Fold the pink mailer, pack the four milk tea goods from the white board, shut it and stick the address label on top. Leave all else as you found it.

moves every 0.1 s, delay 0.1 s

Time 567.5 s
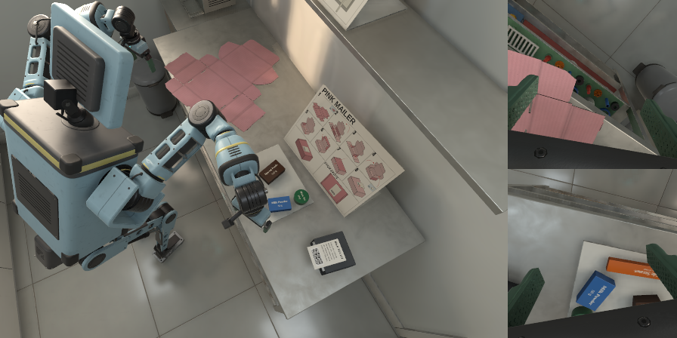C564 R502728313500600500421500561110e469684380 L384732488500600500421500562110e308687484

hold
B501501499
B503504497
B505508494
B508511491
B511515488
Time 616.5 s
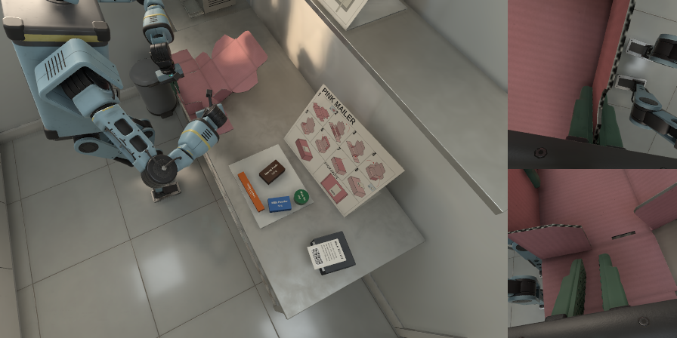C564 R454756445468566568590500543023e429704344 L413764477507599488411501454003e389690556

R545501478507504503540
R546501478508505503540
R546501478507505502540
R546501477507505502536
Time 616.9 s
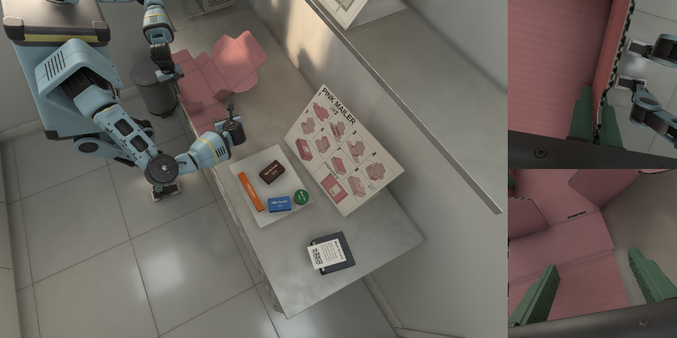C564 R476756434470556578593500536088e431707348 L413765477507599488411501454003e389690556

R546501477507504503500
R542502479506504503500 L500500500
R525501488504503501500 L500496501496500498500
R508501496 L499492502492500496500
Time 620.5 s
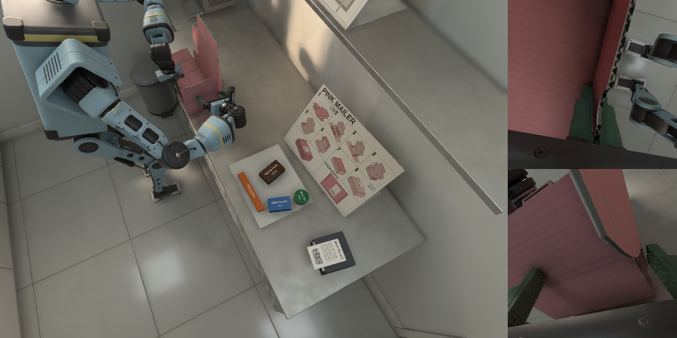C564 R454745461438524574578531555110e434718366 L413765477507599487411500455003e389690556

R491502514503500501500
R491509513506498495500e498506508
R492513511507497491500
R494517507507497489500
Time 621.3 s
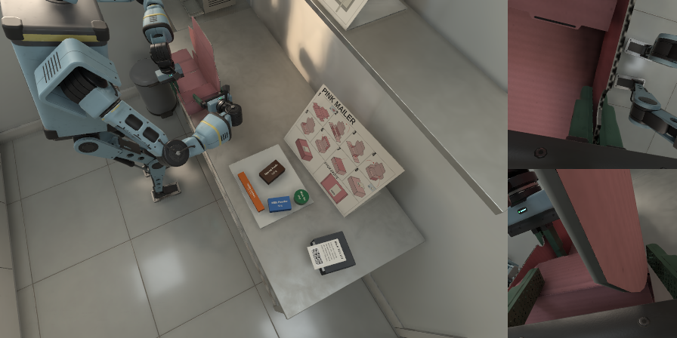C564 R450747467437520575577517561110e433721370 L413765477506599487411500454003e389690556

hold
L501500500500500500500
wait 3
L501500500500500500513
hold
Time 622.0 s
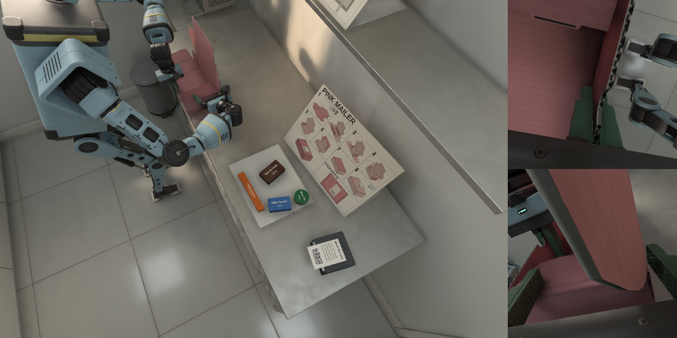C564 R450748467437520575577517561110e433721370 L413765477507599487411500454003e389690556

hold
hold
L501499500
L501483500
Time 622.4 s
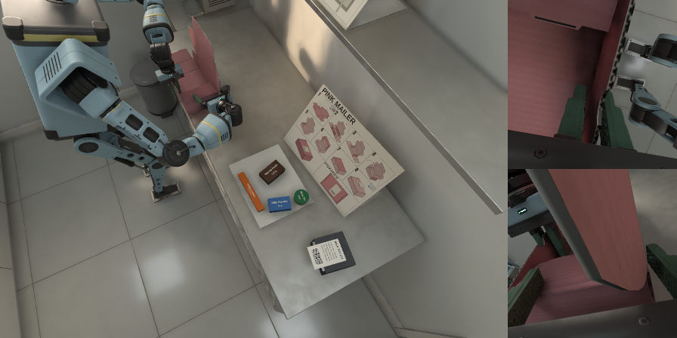C564 R450748467437520575577517561110e432721370 L413764477507599487411500454016e389690556

L501463499
L503453499
L507454499499501499500
L523467498493501497500
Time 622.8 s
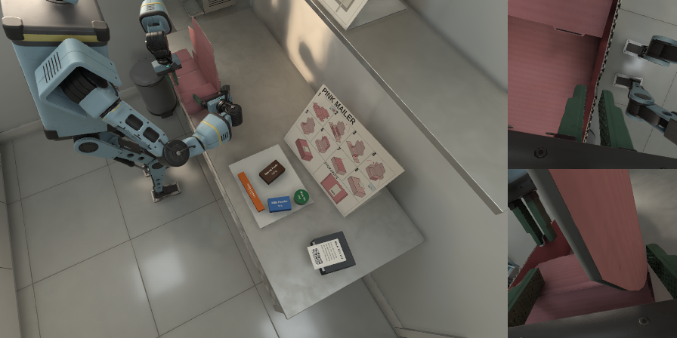C564 R450748467437520575577517561110e432721370 L414746477508599486411501455016e391680558

L540483498488500494500e493496510
L547496496485499492500e492506508
L546502491484499492500
L535511489487500494500
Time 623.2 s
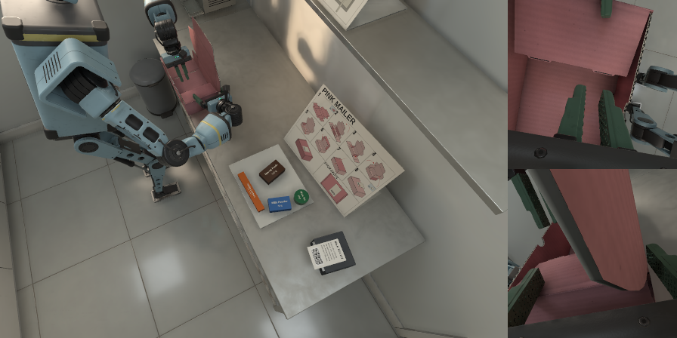C564 R450748467437520575577517561110e432721370 L432742475517593467411500454016e388682561

L523519488491500495500
L512525490495499496500
L506527494
L504526493499500500500
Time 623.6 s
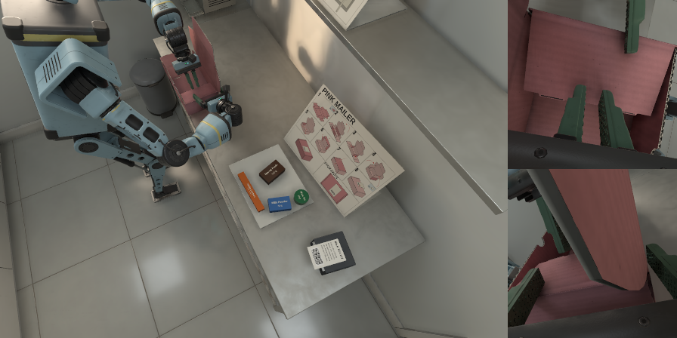C564 R450748467437520575578517561110e432721370 L439752471522588459412500453016e387690558

L506524489
L506521489500500500500
L506518490
L504518492
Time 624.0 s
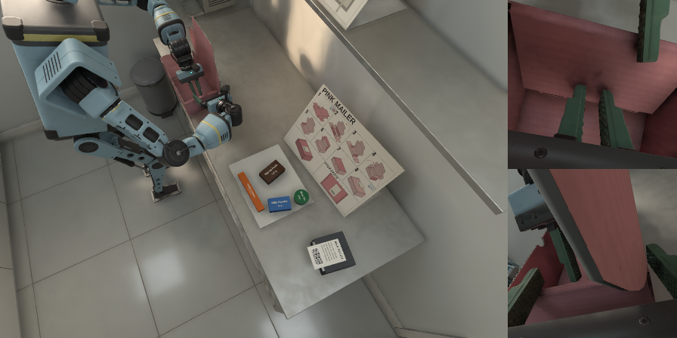C564 R450748467437520575578517561110e432721370 L441761466522588458411500454016e389696552

L503517495
L503516497
L502515497
L501510498
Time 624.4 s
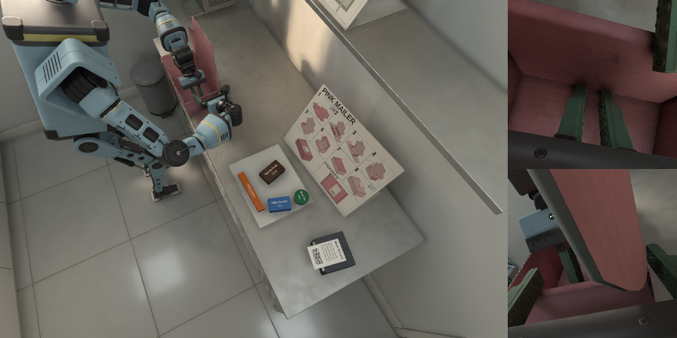C564 R450748467437521575578517561110e433721370 L442766465522588458411500454015e389699550

hold
hold
R500501497501500495500
R503492493501502493500
R510487482503506489500
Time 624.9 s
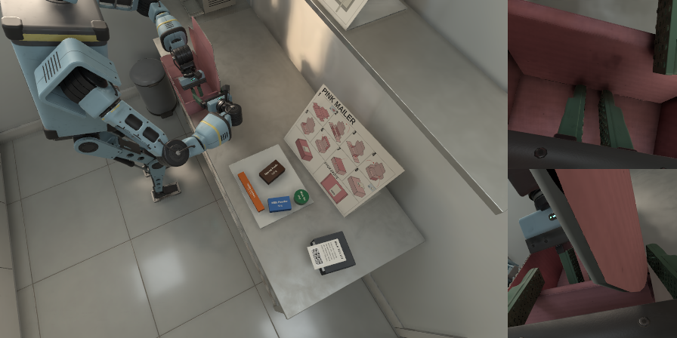C564 R450747466438522575578516560110e432720367 L442766464522588458411500454015e389699550

R515491472503510487500
R509512474498511488500
R499531482494509490500
R488539490491504491500
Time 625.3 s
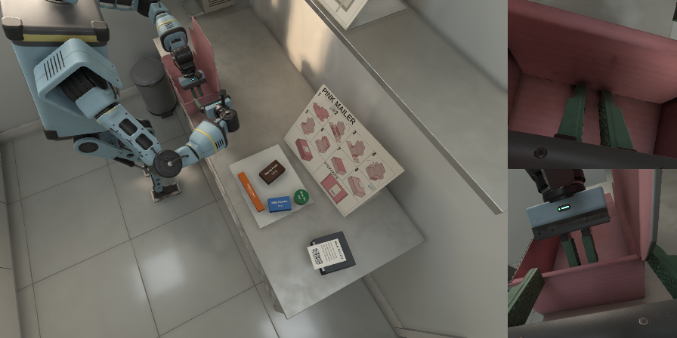C564 R453748456453532583587502548110e426716354 L442766464522588458411500454015e389699549

R482538495488501493500
R484525503491500496500
R488513509496500498500 L500509500
R492505511 L500503500
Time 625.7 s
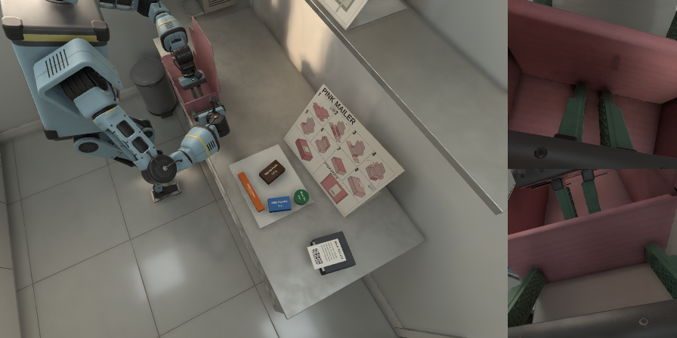C564 R448761454459547578589500546110e424716352 L442766464522588458411500454015e389699550

R493501512 L501497498e504495498
L504495493
R496499507 L505496486
R496500506 L506499484
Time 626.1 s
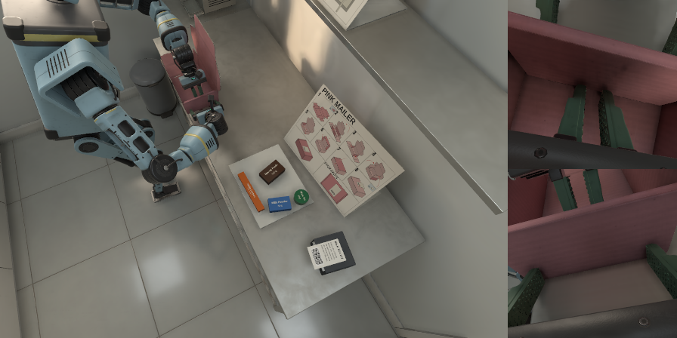C564 R446762457459547578589500546110e424717352 L442765465521589459411500454015e390697549

R495500507 L506500483
L505503488
L503507492
L502507493
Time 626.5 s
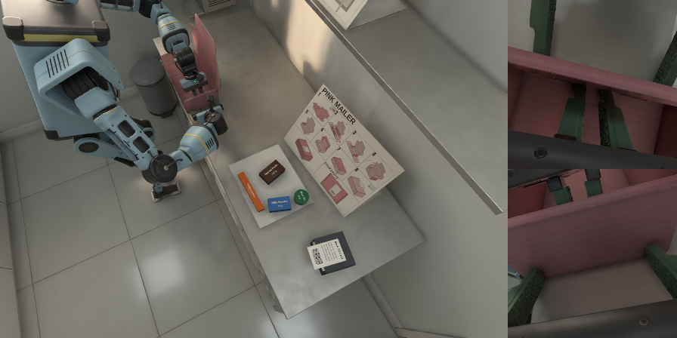C564 R446762457460548578589500546110e424717352 L444766461521589460411500454015e392698545

R497499505 L501510493
R500496500
R503491494502500502500
R505478493504500503500
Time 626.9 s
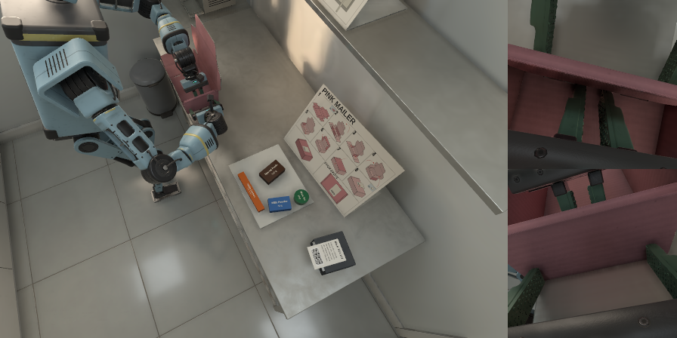C564 R446760456459547578589500546110e424716351 L444766461522588459411501454016e391698545

R504464496506500503500 L500511496
R502458499507500503500
R501461502507500504500
R496475511505500503500
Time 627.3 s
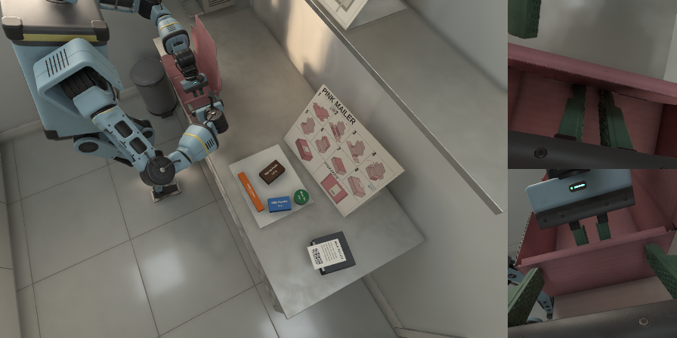C564 R447747454458540582589500546110e425712348 L445766460522588458411500454015e391698545

R492490519
R493504516501500501500
R497512508
R499515502
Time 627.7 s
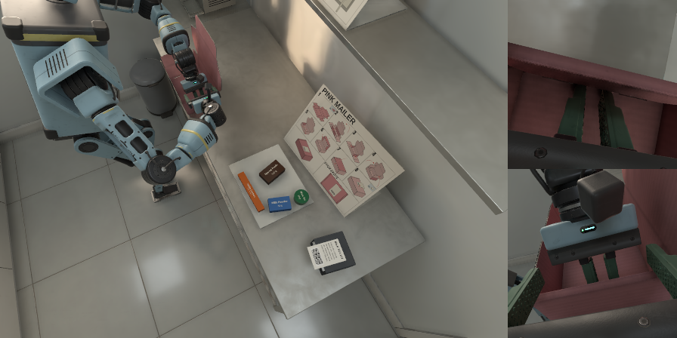C564 R444742461457535583589500546110e425715351 L445766460522588458411500454016e391699545

R501514500
R501514499
R501518498
R501518498
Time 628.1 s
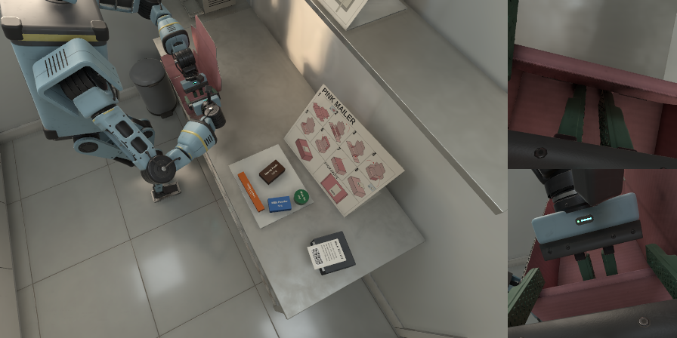C564 R443745461457533584589498546109e424716352 L444766460522588458411501454015e391699545

R501518498497500501500
hold
hold
hold
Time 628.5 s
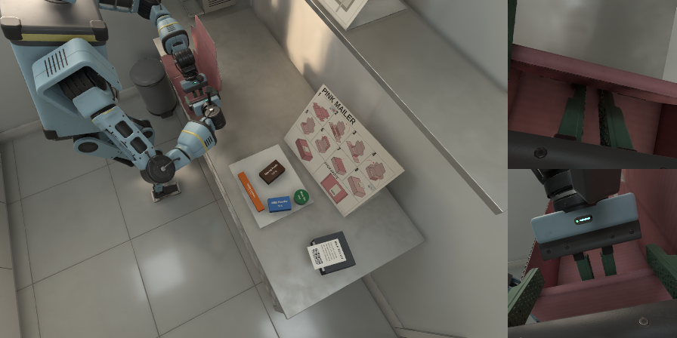C564 R443745462457531584589498546109e424717352 L444766460522588458411501454015e391699545

hold
hold
R501505498 L495493507500500500500
R501493498495500500500 L490475515498500500500
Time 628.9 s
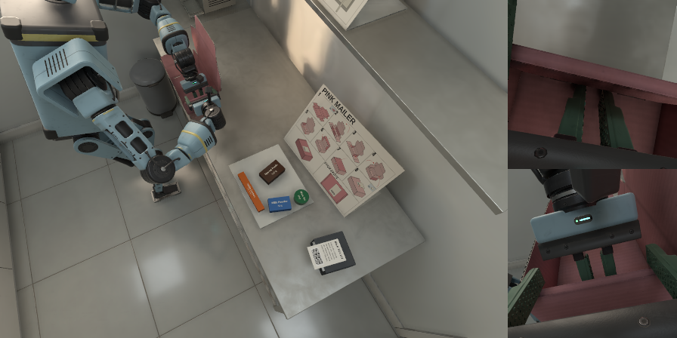C564 R443745462457531584589498546109e424717352 L444766460522588458411500454015e391699545

R499484498493500498500 L489458518496500498500
R496481498490500495500 L485455520496500497500
R494488497486500494500 L480466529495500497500e477482539
R495495497484500493500 L478477539493500497500e465487545
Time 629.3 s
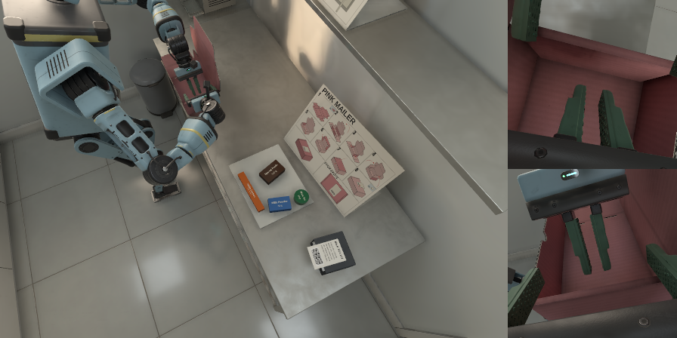C564 R443739460459544580589499546110e429709348 L438749468525585454411501454016e384691562

R494499498483499492500 L476485544492500497500e455492545
R492500498483499492500 L475488545492500497500e450493541
R491500498483500492500 L475493545493500496500e447493536
R489501499483500492500 L475498544493501496500e445493531
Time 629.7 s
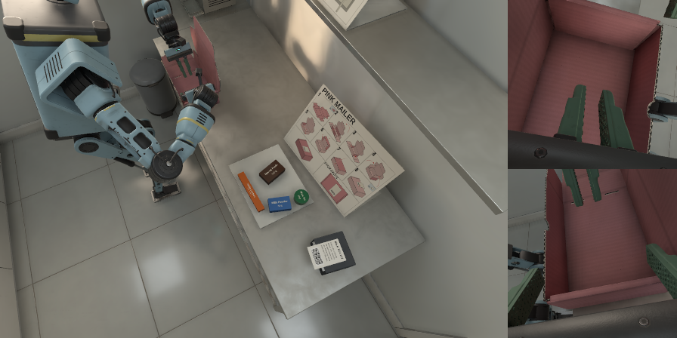C564 R440738459466567566589500546110e435703350 L427742488530578445412500453016e362687581

R487502501484499492500 L475500545493501497500e444491526
R484504504484499492500 L475500546493500497500e443490521
R481505506483500492500 L475500546493500496500e443490516
R478505508483500492500 L476499546493500496500
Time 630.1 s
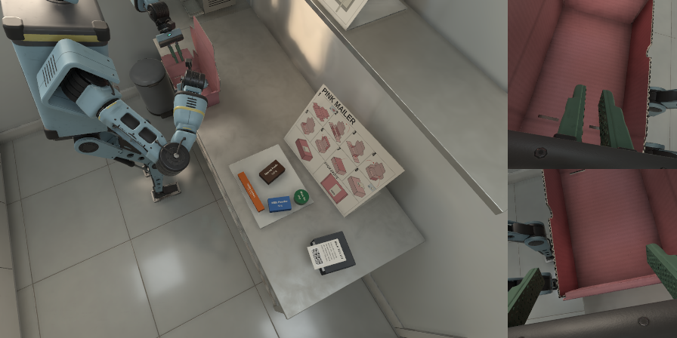C564 R434739460475585547589500546110e441705360 L416742508534570437412500453016e337683590

R477505509483499492500 L479498548493500497500
R477505509483499492500 L481497549492501497500
R478505509483500491500 L482496549492501496500
R480504508485500492500 L482495548493500496500
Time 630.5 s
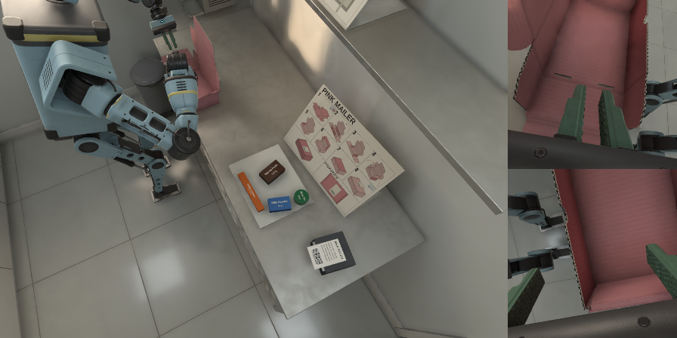C564 R425741464486595527589500546110e445708375 L408740526537562430412500453016e321680592

R487502505490500495500 L482494548493500496500
L484494545493501496500
L491497527
L498500508
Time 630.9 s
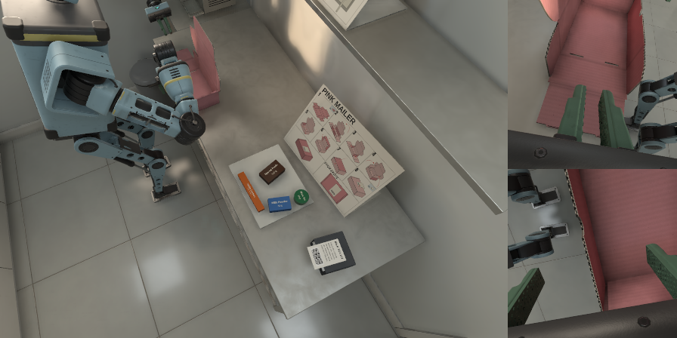C564 R420741466494599512589500546110e447710389 L400738549540551424412500453016e308677591

R500501500 L501500500500500500500
hold
hold
L500501499
R500501500 L500502499
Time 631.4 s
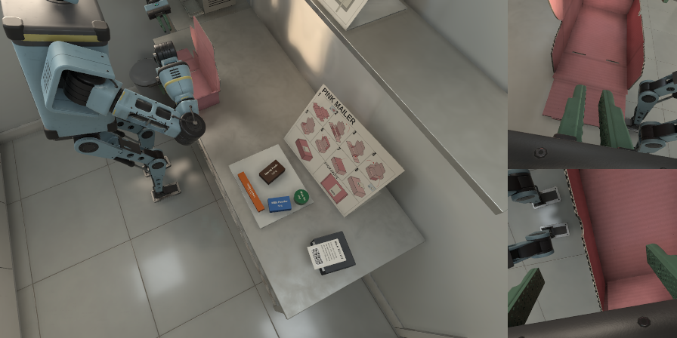C564 R420742466494599512589500546110e447710389 L400737550540550424412500453016e308677591

R499501500 L500502499
R499501500 L500502499
hold
hold
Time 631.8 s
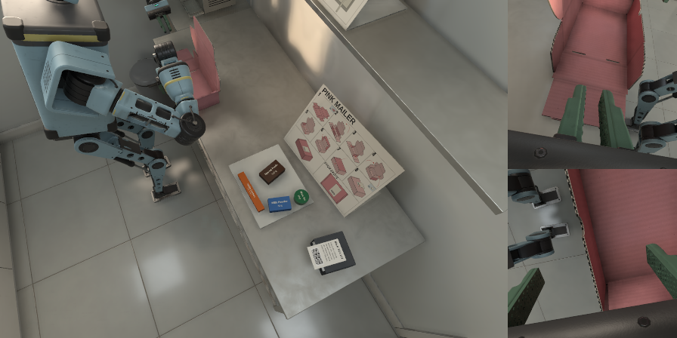C564 R419742466494599512589500546110e447710389 L400738549540550424412500453016e308677591

hold
R501511497500500500460
R501522494500501500460
R501526494500501500460
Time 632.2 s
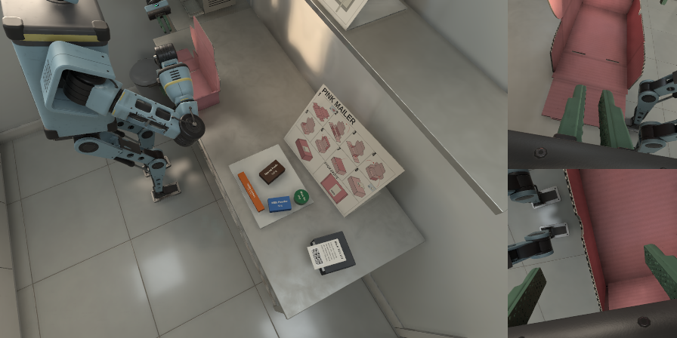C564 R420747465494599512589500545091e446711386 L400738549540550424412500453016e308677591

R500524498500500500460
R500523500500500500460
R501524500500500500467
R501524500
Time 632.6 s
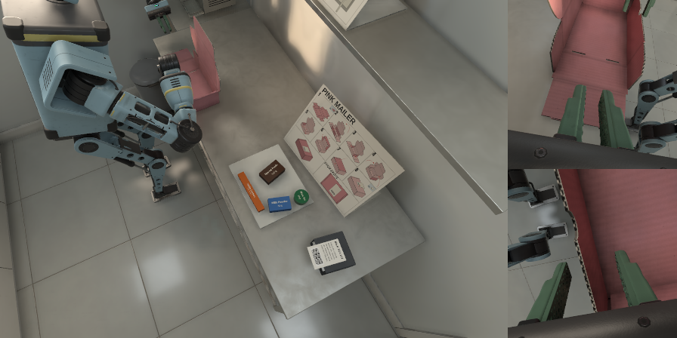C564 R420757464494599512589500545034e443715383 L400738549540550424412500453016e308677591

R500522500
R500514499
R500504500
hold
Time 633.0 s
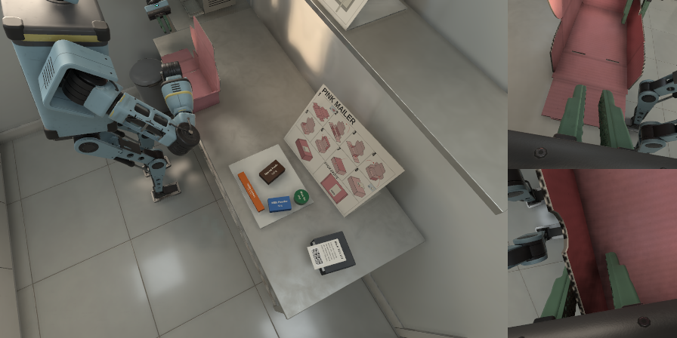C564 R420763464494599512589500545029e441716382 L400738549540550424412500453016e308677591

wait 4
R501499500
hold
hold
hold
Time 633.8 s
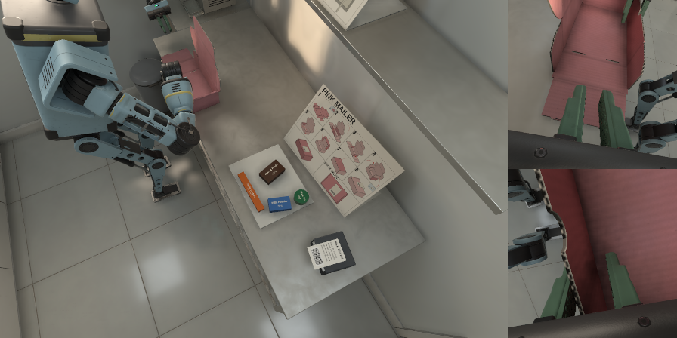C564 R420763464494599512589500545029e441716382 L400738549540550424412500453016e308677591

R500500500500500500470
hold
hold
hold
hold
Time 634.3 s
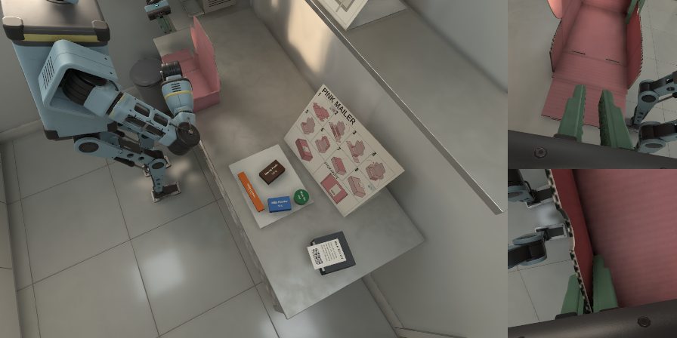C564 R420763465494599512589500545002e441716382 L400738549540550424412500453016e308677591

hold
R500497500
R500489501
R502486507
R503491515
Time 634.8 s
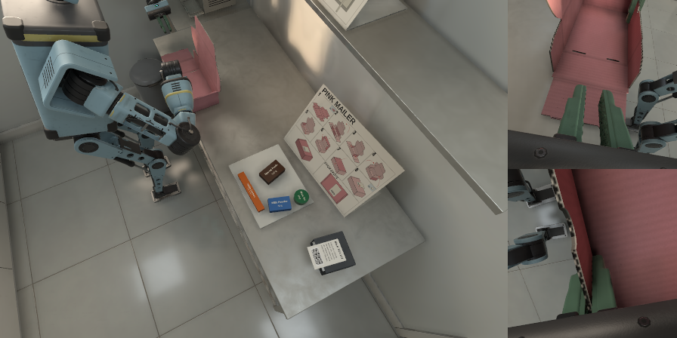C564 R421760465494599512589500545002e442715384 L400738549540550424412500453016e308677591

R504496520501501500500
R505498522
R505499522
R505499523501501499500
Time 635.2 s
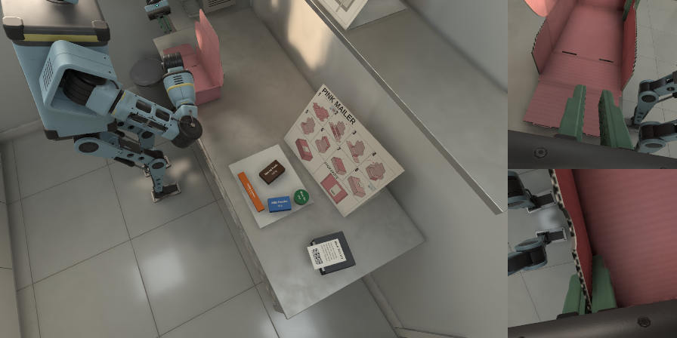C564 R422758473493599512590501544002e443716393 L400738549540550424412500453016e308677591

R505499523
R505499522
R503499517
hold
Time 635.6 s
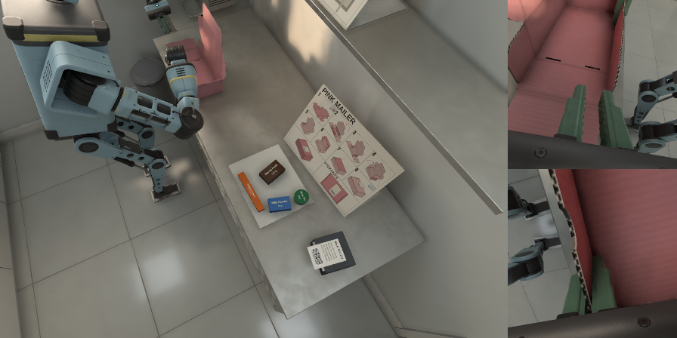C564 R424758483494599512590500544002e443715401 L400738549540550424412500453016e308677591

R500500502
hold
hold
B500499500
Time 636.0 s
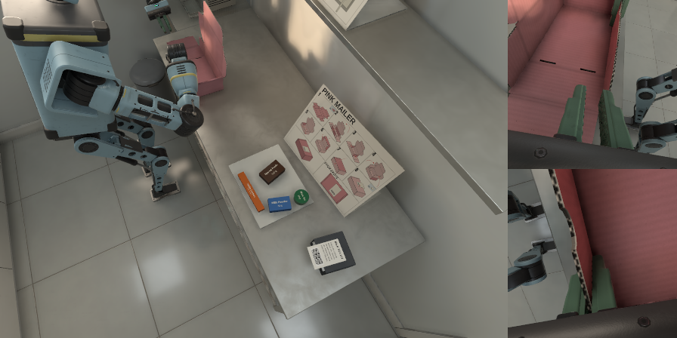C564 R424758484494599513590500544002e443715402 L400738549540550424412500453016e308677591

B500497500
B500493500
R501499499 B500489500
B500485500
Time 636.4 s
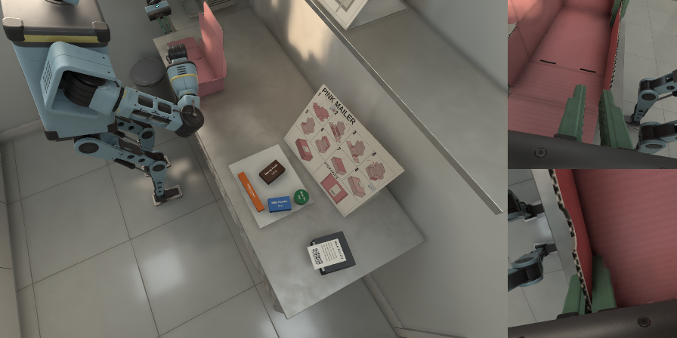C564 R426758482494599513590500544002e445715399 L401738547540550424412500453016e310677588

B500481500
B500478500
B501475501
B501472501
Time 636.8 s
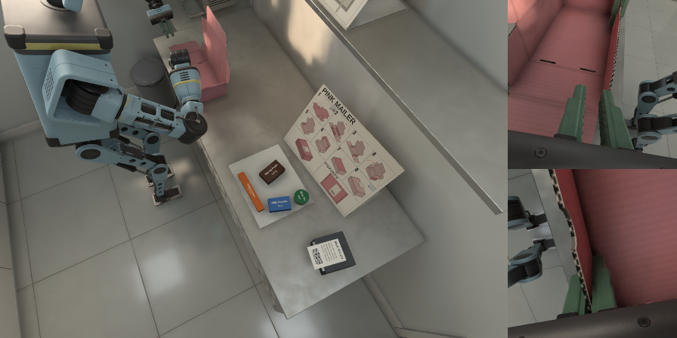C564 R429758475494599513590500544002e447715393 L405738540540550424412500453016e312677583

B500470500
B500468500
B500466500
R500500500 B501464500
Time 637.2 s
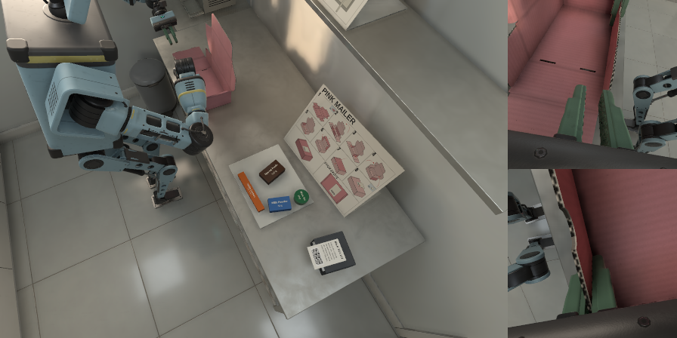C564 R436758461494599513590500544002e455715378 L411738526541550424412500453016e320677567

B501463500
B500463501
B500462501
B500462500
